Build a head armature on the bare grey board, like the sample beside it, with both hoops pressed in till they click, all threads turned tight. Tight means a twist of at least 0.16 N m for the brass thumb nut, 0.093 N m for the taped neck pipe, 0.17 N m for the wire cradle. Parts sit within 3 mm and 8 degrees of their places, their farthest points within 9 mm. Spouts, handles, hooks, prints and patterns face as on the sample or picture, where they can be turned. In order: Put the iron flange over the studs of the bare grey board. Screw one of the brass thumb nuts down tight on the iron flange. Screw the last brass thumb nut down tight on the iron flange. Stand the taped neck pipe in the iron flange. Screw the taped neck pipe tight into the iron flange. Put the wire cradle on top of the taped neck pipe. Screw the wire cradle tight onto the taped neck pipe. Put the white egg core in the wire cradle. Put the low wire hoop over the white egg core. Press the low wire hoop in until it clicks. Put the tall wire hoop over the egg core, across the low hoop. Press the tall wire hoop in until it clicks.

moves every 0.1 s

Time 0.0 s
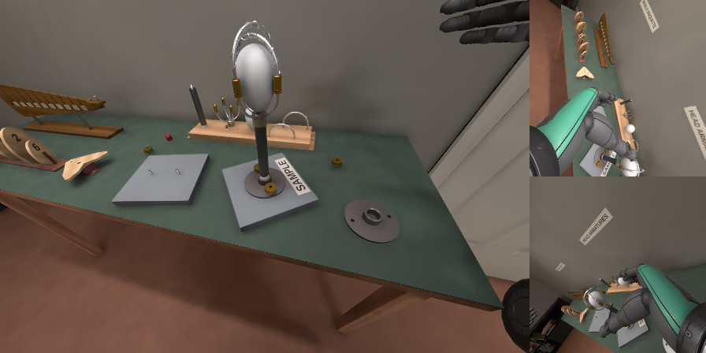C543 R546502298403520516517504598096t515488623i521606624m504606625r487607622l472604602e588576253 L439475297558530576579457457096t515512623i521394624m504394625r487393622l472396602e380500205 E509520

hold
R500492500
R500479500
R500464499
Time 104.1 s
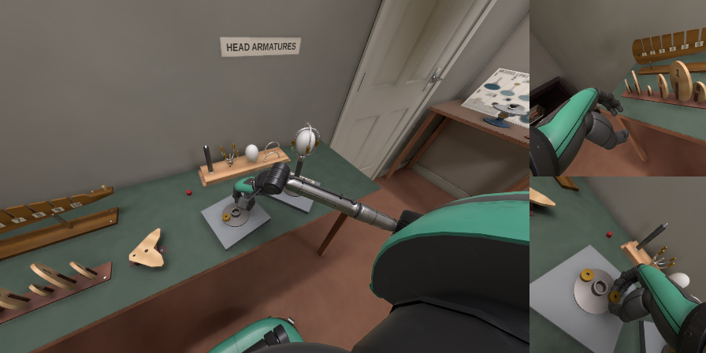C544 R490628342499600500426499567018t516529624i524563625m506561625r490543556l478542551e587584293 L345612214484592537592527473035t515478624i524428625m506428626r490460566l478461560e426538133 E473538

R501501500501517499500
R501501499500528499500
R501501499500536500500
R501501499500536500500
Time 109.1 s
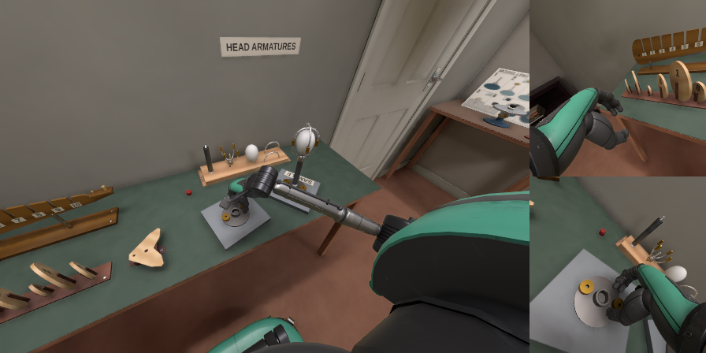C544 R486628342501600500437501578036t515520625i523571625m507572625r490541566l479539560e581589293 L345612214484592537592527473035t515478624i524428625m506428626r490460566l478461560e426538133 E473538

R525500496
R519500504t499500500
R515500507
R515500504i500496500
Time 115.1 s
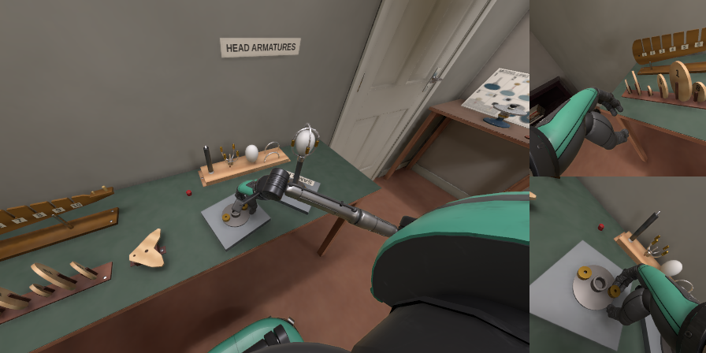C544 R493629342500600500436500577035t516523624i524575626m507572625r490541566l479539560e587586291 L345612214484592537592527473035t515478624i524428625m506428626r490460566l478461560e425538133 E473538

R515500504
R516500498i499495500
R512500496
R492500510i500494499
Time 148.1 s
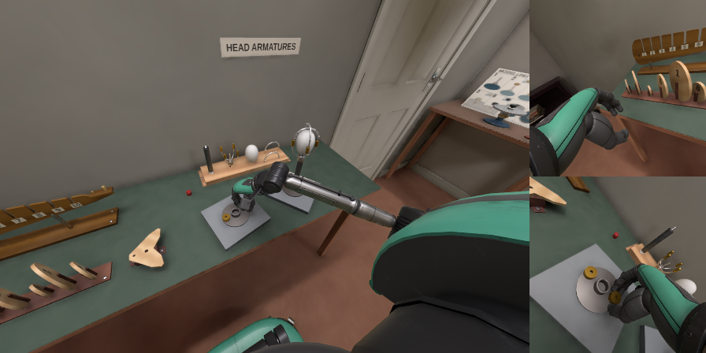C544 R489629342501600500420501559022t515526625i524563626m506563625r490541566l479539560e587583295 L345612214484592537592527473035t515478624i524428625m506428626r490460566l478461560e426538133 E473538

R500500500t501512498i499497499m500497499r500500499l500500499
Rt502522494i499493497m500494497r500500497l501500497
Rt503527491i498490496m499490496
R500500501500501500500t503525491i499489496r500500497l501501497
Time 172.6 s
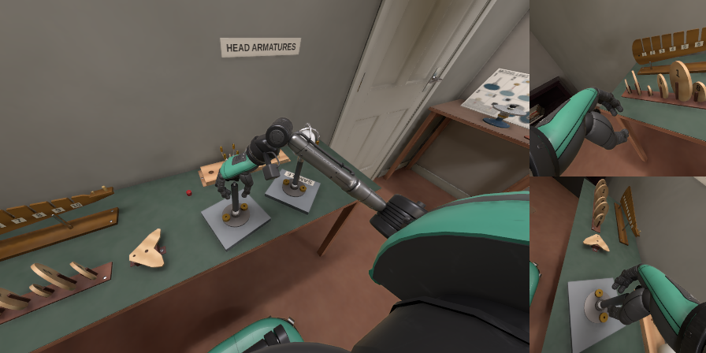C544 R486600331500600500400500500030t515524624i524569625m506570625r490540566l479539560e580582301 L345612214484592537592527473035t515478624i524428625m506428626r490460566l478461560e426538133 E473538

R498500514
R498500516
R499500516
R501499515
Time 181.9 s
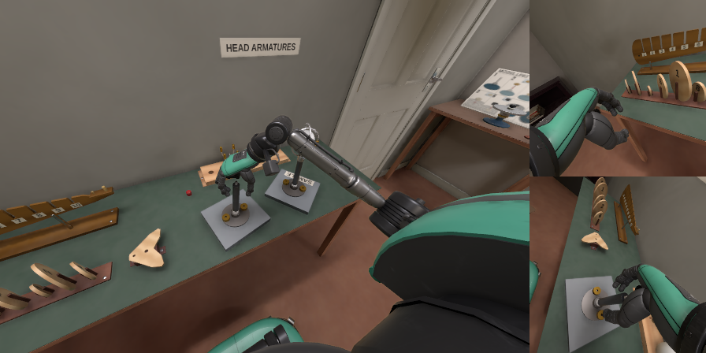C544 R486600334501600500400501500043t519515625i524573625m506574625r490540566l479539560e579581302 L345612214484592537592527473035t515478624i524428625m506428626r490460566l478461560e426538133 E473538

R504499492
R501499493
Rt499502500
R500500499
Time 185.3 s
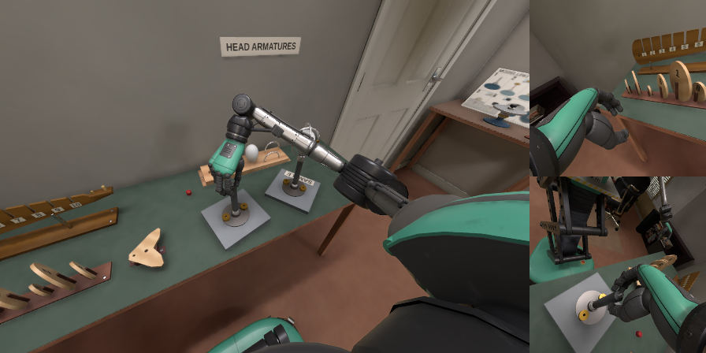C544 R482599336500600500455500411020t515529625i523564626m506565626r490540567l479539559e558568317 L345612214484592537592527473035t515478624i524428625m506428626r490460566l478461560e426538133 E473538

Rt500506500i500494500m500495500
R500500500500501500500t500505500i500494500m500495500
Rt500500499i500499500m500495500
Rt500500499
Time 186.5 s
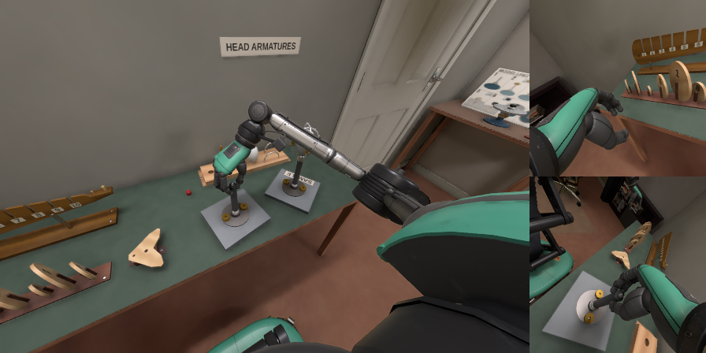C544 R482599336501600500415501447012t514532624i524559625m506559625r490540561l479540554e569571313 L345612214484592537592527473035t515478624i524428625m506428626r490460566l478461560e426538133 E473538

R499500500500545501500t503519494i498490497l500500498
R499500500500546501500r500501497l500501498
R499501501500546500500l500501498
R499501501500545500500t504519494
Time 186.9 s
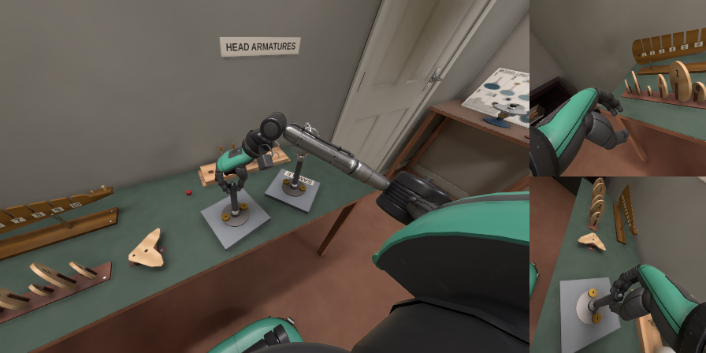C544 R482599336501600499400501507012t514532624i525559626m506559625r491541557l479541552e581571308 L345612214484592537592527473035t515478624i524428625m506428626r490460566l478461560e425538133 E473538

R499501501500545500500r499501499l500501499
R499501501501545500500
R499501501500544500500
R499501501500539500500r500501499
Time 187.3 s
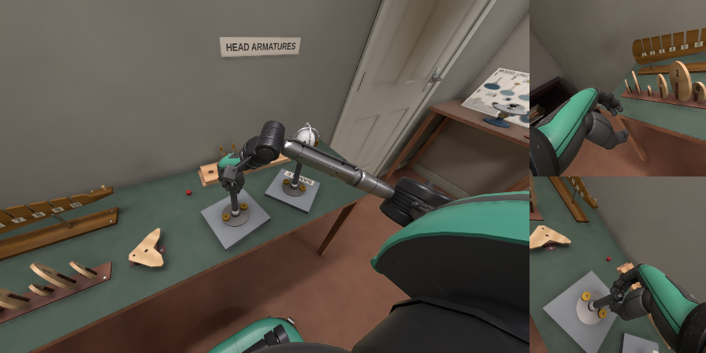C544 R482599336500600499422501563012t514532625i524559626m506559625r490542557l478541551e583573306 L345612214484592537592527473035t515478624i524428625m506428626r490460566l478461560e426538133 E473538

R499501502500531500500
R499501502501518499500
hold
hold
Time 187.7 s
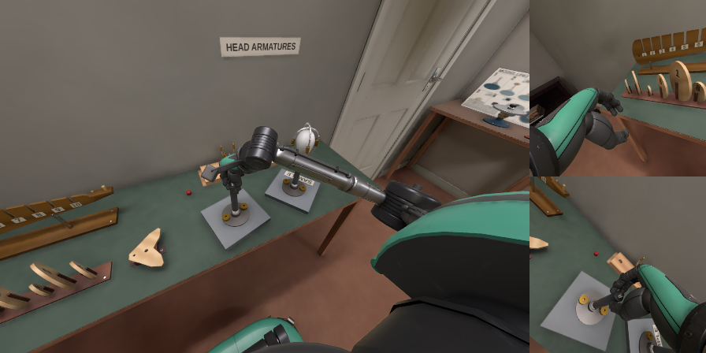C544 R482599336500600500438500578012t514532625i524559626m506559624r490542556l478541551e579576306 L345612214484592537592527473035t515478624i524428625m506428626r490460566l478461560e426538133 E473538

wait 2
R500499502
R500498501
hold
Rt505520494i497490496m500495498r500501499
hold
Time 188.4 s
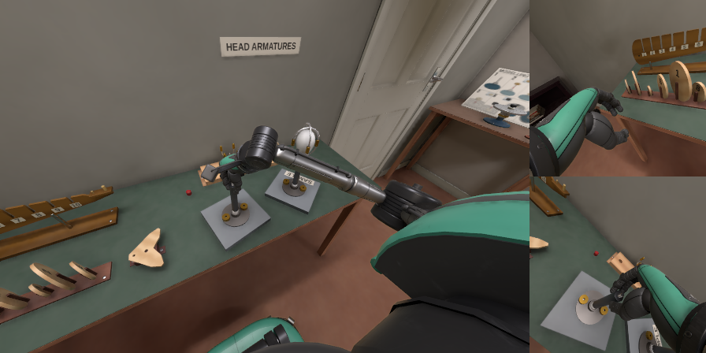C544 R483599336501600500437500578012t514532625i524559626m506559625r490542556l478541551e579575306 L345612214484592537592527473035t515478624i524428625m506428626r490460566l478461560e426538133 E473538

R499498502
hold
hold
R499498501500500500500
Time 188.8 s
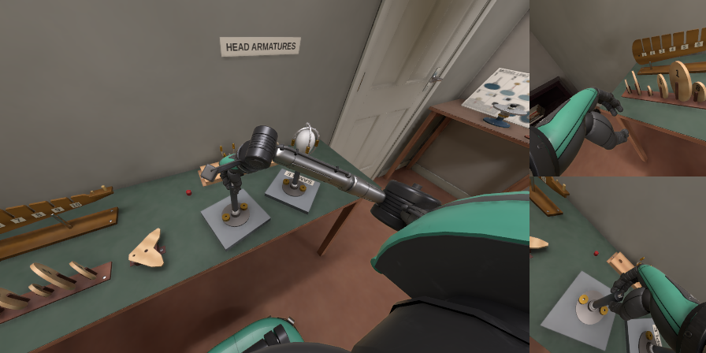C544 R483599336500600500438501578012t515532625i523559626m506559625r490543556l478541551e579576306 L345612214484592537592527473035t515478624i524428625m506428626r490460566l478461560e426538133 E473538

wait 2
R500499501t502510497i499494498m500498499
R500499501500499500500t500499500i500499500m500499500
Ri500501500m500501500
R499500501500498499500t500499500i500502500m500502500
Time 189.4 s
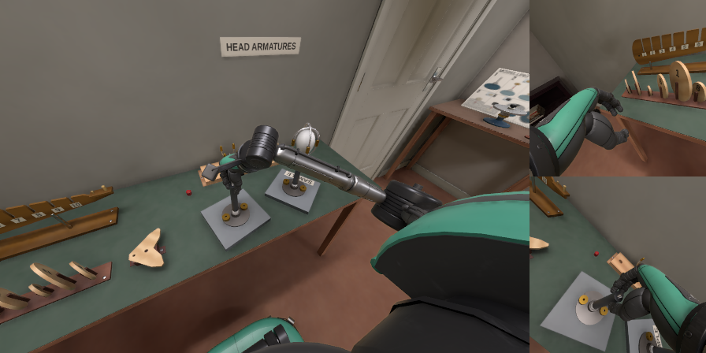C544 R483599336500600500437500578016t515529625i524560626m506559625r490543556l478541551e579575306 L345612214484592537592527473035t515478624i524428625m506428626r490460566l478461560e426538133 E473538

R500500500500496499500t500499500i500503500m500503500
R500500500500493500500t500498500i500503500m500503500
R500500500500485500500t500493499i500508500m500508500r500499504l500500502
R500501500500477500500t500495499l500499503
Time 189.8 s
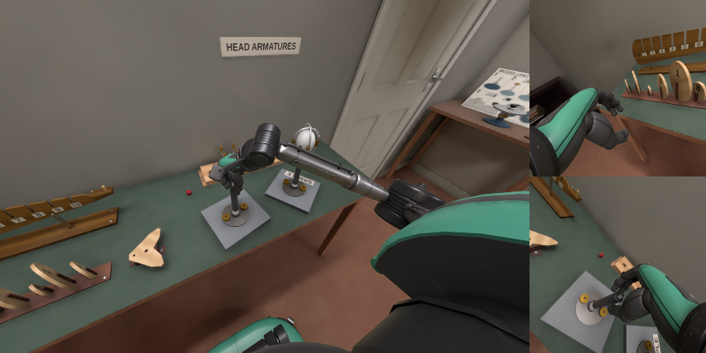C544 R482599336501600500426501567026t515525625i524566626m506565625r490542557l478541552e581574306 L345612214484592537592527473035t515478624i524428625m506428626r490460566l478461560e426538133 E473538

R500501500500467500500t500497499r500498507l501498506
R501501500500460500500
R501500500500456500500t500501500r500500504l500500503
R500500500500456501500r500500502l500500502
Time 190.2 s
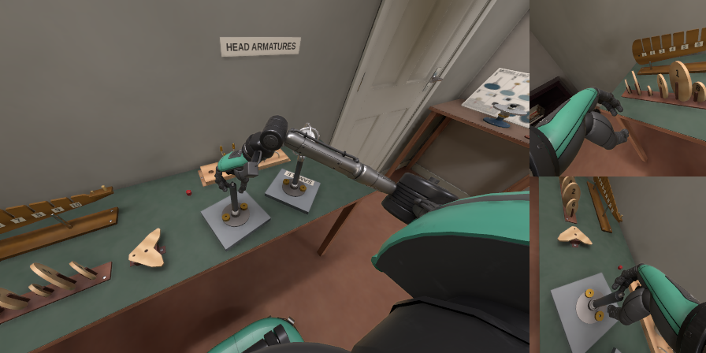C544 R483599336501600500402501519030t515524624i524569626m506569625r490541563l478540557e584571307 L345612214484592537592527473035t515478624i524428625m506428626r490460566l478461560e426538133 E473538

R499500500499462501500r500500502l500500502
R498500501500470501500
R491500505500482500500
R485499508r500499501
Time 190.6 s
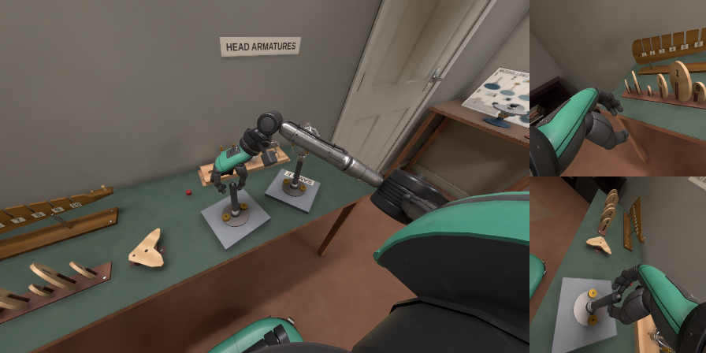C544 R480600337500600500401500483030t515524624i524569626m506569625r490541565l479540559e578571310 L345612214484592537592527473035t515478624i524428625m506428626r490460566l478461560e426538133 E473538

R490499504
R500500496
R505500490t501503500
R504500487t503503500
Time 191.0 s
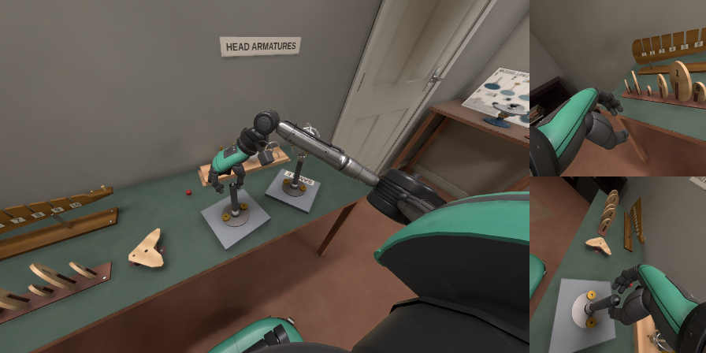C544 R480599336500600500401500483032t512522625i524569626m506569625r490540566l479540559e577571310 L345612214484592537592527473035t515478624i524428625m506428626r490460566l478461560e426538133 E473538

R500500486
R499500487t505505499
R512500490t504506499
R527500494t503507499
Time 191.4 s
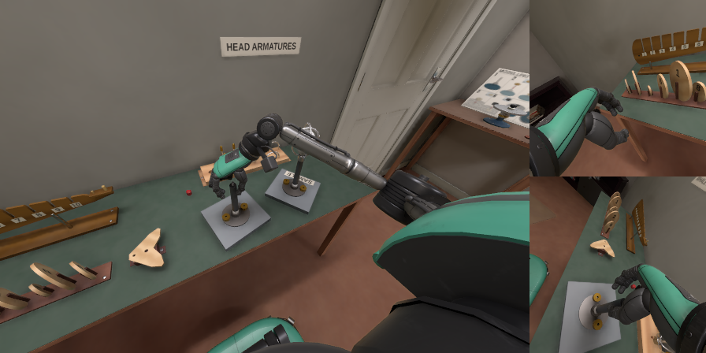C544 R483600332500600500401500483029t516525624i524569626m506569625r490540566l479540559e580571309 L345612214484592537592527473035t515478624i524428625m506428626r490460566l478461560e426538133 E473538

R522500501t500502500
R506500507t499499500
R497500513m500498500
R497500518t498498500
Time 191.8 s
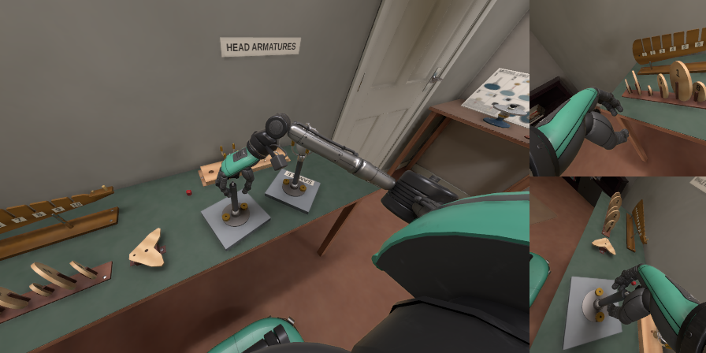C544 R486600334500600500401500483030t516526624i524569626m506573626r490540566l479540559e583570308 L345612214484592537592527473035t515478624i524428625m506428626r490460566l478461560e426538133 E473538

R498500519m500496499
R498500517m500495498
R501499516m500497499
R501500513i499495499m500499500
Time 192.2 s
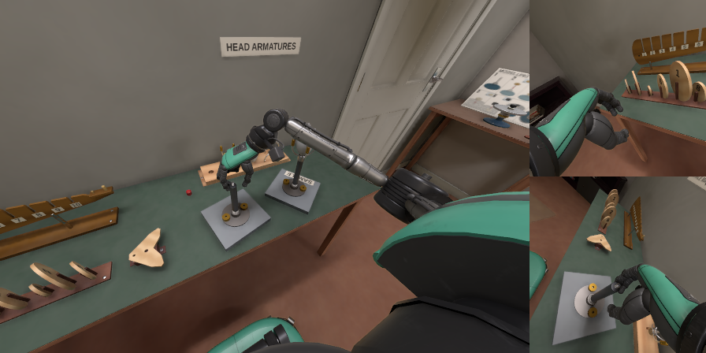C544 R485599341500600500401500483031t515525624i524574626m506568625r490540566l479540559e580570309 L345612214484592537592527473035t515478624i524428625m506428626r490460566l478461560e426538133 E473538

R488500503i499494498m500501500
R475500491i499494498
R479499486i500498499m500501500
R495499487i500501500
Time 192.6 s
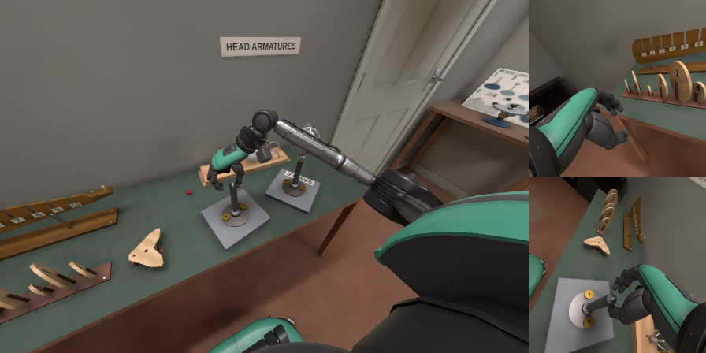C544 R479599338501600500401501483030t513524624i523567624m506569625r490540566l479540559e575571311 L345612214484592537592527473035t515478624i524428625m506428626r490460566l478461560e426538133 E473538

R504500488i500502501
R504500487t503501500
R500500486t505502500e505498498
R499499487t505504500
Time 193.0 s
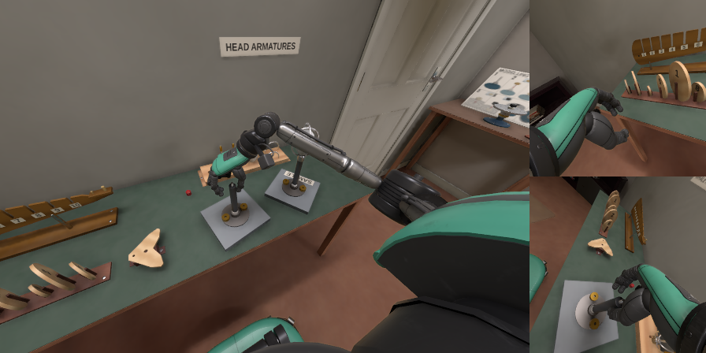C544 R480600334501600500401501483034t514520625i523569625m506569625r490540566l479540559e577571309 L345612214484592537592527473035t515478624i524428625m506428626r490460566l478461560e425538133 E473538

R512499490t504505500
R527500494t502506500
R523500501t500502500
R507500507t499500500
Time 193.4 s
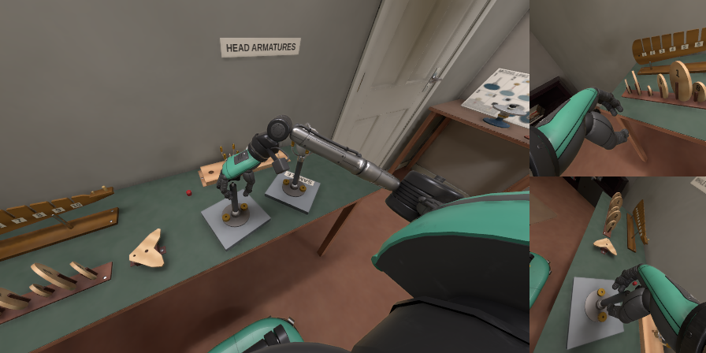C544 R487600332500600500401500483030t517526624i523569625m507572626r490540566l479540559e585569307 L344612214484592537592527473035t515478624i524428625m506428626r490460566l478461560e425538133 E473538

R496500514t498498500
R496500518
R497500519t499499500m499495499
R498500517
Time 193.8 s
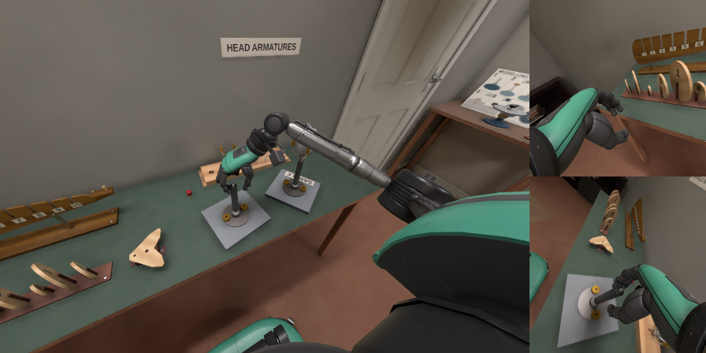C544 R485600338500600500401500483032t515524624i524572626m506569625r490540566l479540559e582570308 L345613214484592537592527473035t515478624i524428625m506428626r490460566l478461560e426538133 E473538

R501499516
R502500512i500495499m500500501
R496500501m500501500
R489500490i500494499
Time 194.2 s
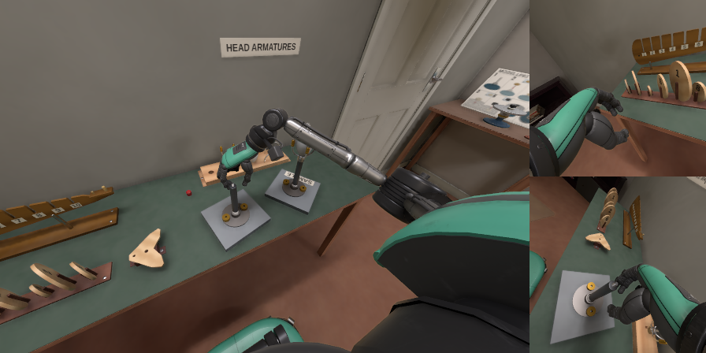C544 R484600341500600500401500483030t515524624i524570625m506569625r490540566l479540559e579570309 L345612214484592537592527473035t515478624i524428625m506428626r490460566l478461560e426538133 E473538

R489499489
hold
Ri500501500
Ri500502500
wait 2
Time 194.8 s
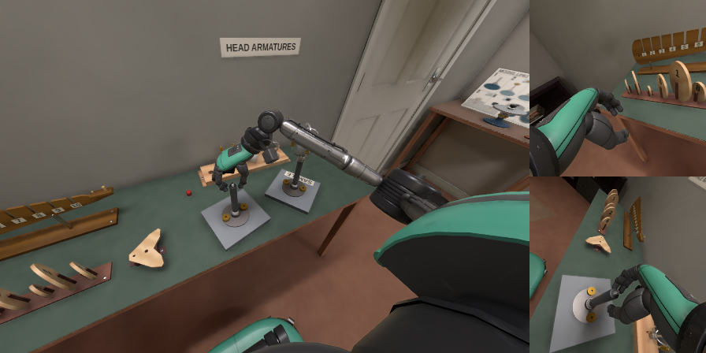C544 R482600339500600500401500483030t515524624i524569625m506569625r490540566l479540559e578571310 L345612214484592537592527473035t515478624i524428625m506428626r490460566l478461560e426538133 E473538

R492500500
R486501499
R490501496
R500501493
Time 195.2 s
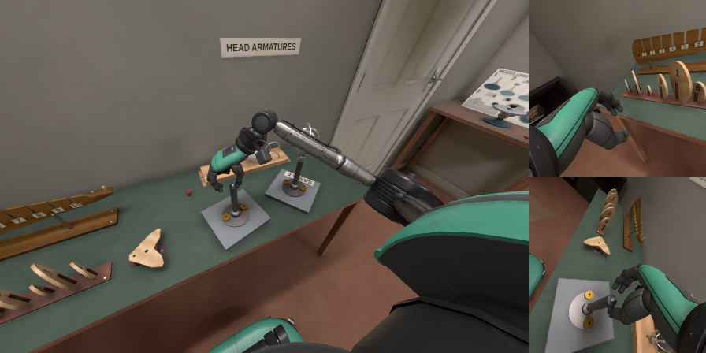C544 R479600338501600500401501483031t513523625i524569625m506569625r490540566l479540559e575571311 L345612214484592537592527473035t515478624i524428625m506428626r490460566l478461560e426538133 E473538

R505500489
R504500487t503502500
R499500486t505503500
R499499487500500500500
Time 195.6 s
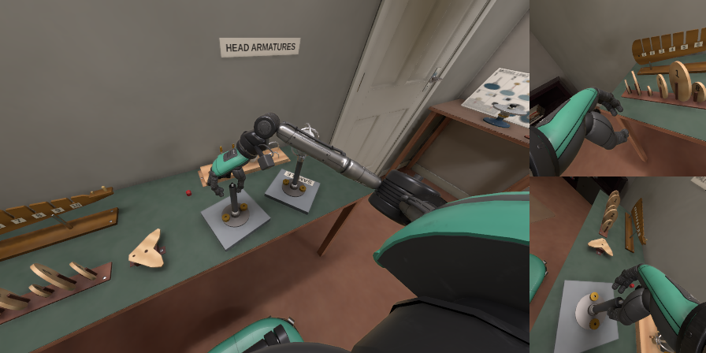C544 R480600334501600500401501483034t514520625i524569625m506569625r490540566l479540559e577571309 L345612214484592537592527473035t515478624i524428625m506428626r490460566l478461560e425538133 E473538

R512499489t504506499
R527500494t502506499
R522500501t500502499
R506500508t499499500
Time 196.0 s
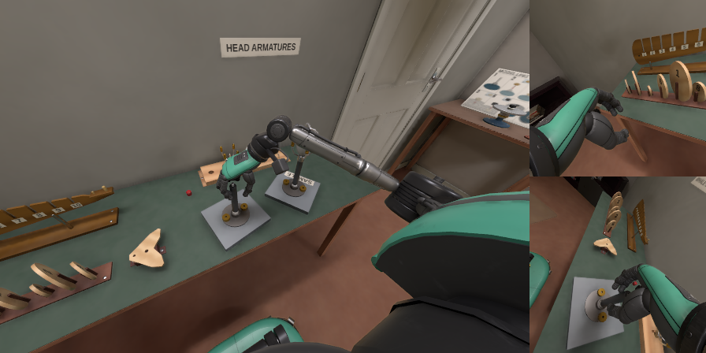C544 R486600332500600500401500483029t517526624i524569625m506571625r490540566l479540559e585570307 L344612214484592537592527473035t515478624i524428625m506428626r490460566l478461560e425538133 E473538

R496500513t498498500
R497500517m500497500
R498500518
R499500517m500495499
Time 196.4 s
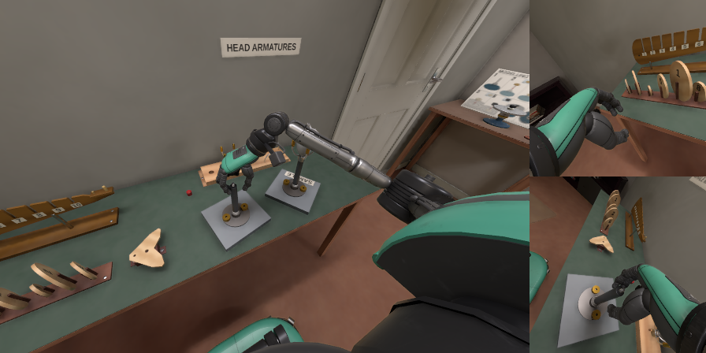C544 R485600338500600500401500483031t515524624i525572625m506570626r490540566l479540559e582570308 L345613214484592537592527473035t515478624i524428625m506428626r490460566l478461560e426538133 E473538

R501499516i499499500
R501500513i499496500m500500499
R488500503i499494500m500501500
R475500491
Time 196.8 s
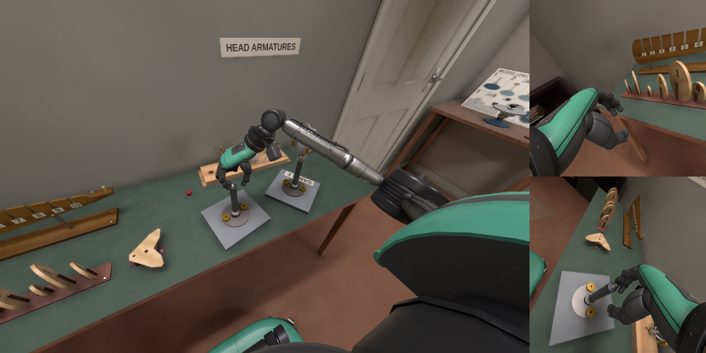C544 R482600341501600500401500483030t515524624i524569626m506569625r490540566l479540559e578570310 L345612214484592537592527473035t515478624i524428625m506428626r490460566l478461560e425538133 E473538

R479499486
R495499487i500501500
R504500488
R504500487
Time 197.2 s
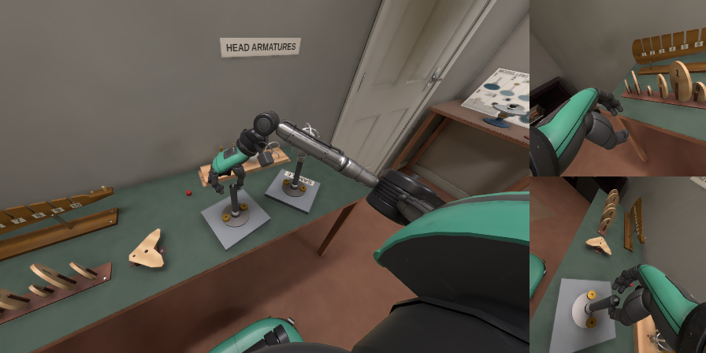C544 R480600336501600500401501483033t512521624i524569626m506569625r490540566l479540559e576571310 L345612214484592537592527473035t515478624i524428625m506428626r490460566l478461560e426538133 E473538

R500500486t504503500
R499499487t505505500
R512499490t504506500e517494495
R527500495t503506500
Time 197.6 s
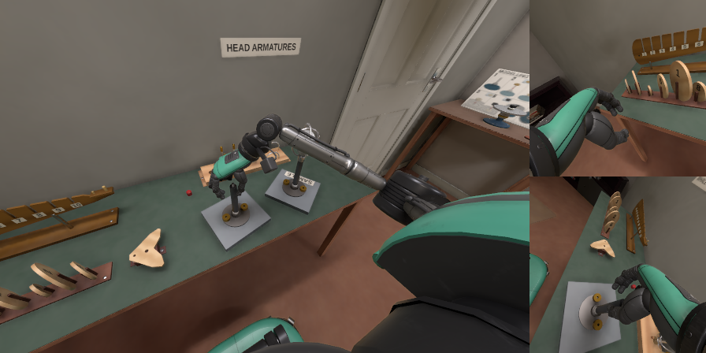C544 R483600332501600500401501483029t516525624i524569626m506569625r490540566l479540559e580571309 L345613214485592537592527473035t515478624i524428625m506428626r490460566l478461560e426538133 E473538

R522500501t500502500
R506500507t499499500
R496500513t498498500
R497500517
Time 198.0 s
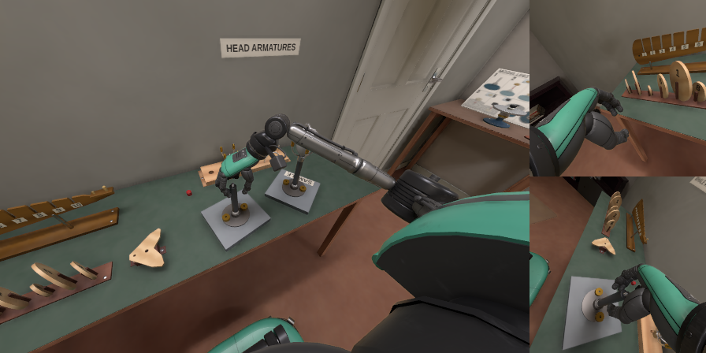C544 R486600335500600500401500483031t516525624i524569626m507573626r490540566l479540559e583570308 L345613214484592537592527473035t515478624i524428625m506428626r490460566l478461560e426538133 E473538

R498500518m499496499
R499500517m499495499
R501499516
R502500512i499496499m500500501
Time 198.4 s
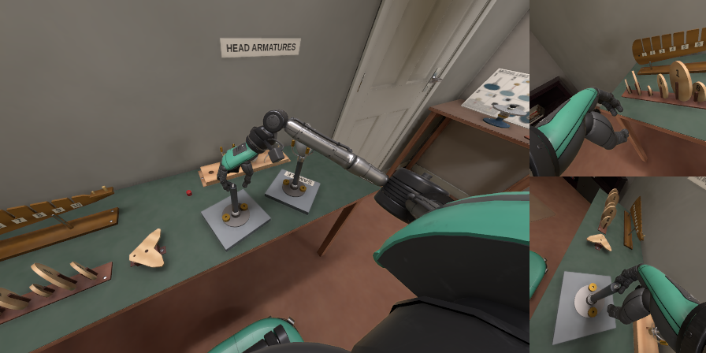C544 R485600340500600500401500483031t515524624i524574626m506568625r490540566l479540559e580570309 L345612214484592537592527473035t515478624i524428625m506428626r490460566l478461560e426538133 E473538

R497500497i499494499m500501500
R490500482i499494499
R490500481i500495499
hold
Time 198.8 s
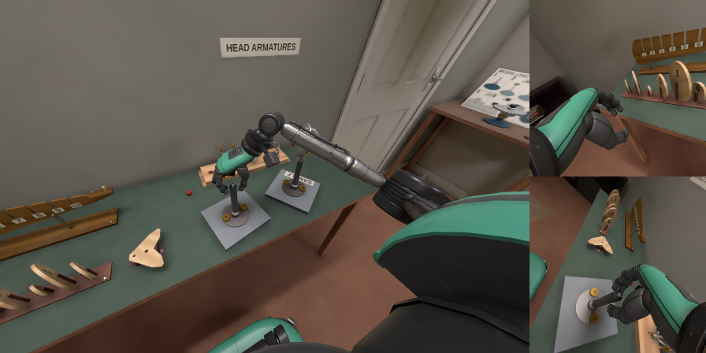C544 R482600336501600500401501483029t515524624i523567625m506569625r490540566l479540559e579570309 L345612214484592537592527473035t515478624i524428625m506428626r490460566l478461560e426538133 E473538

Ri500501500
hold
Ri500502501
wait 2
R500501499t500505500i500495500m500496500
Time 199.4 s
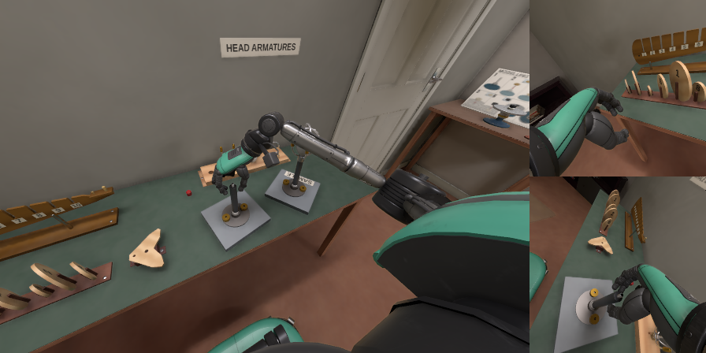C544 R482600336501600500401501483030t515524624i523569626m506569625r490540566l479540559e579571309 L345612214484592537592527473035t515478624i524428625m506428626r490460566l478461560e426538133 E473538

R499502499500501500500i500494500
Rt500505500i500494500m500496501
Rt500505500i500494500m500496500
Rt499500500i500494500m500495500
